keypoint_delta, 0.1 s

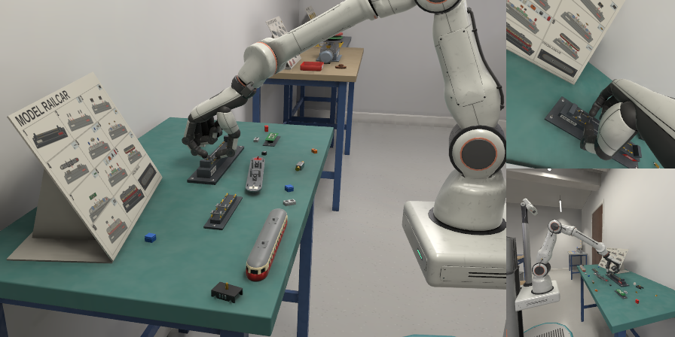R -106 452 1334, 0 100 1, -97 0 23, 8, tips 24 44 154, 25 85 156, 9 62 97, -14 58 86, -31 57 78. Base. Camera 485, 0 34 94, 100 0 0

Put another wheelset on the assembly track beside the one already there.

R500500500495500501504500499t500502499i500498499m500500501r500500500l501500500 B500500500
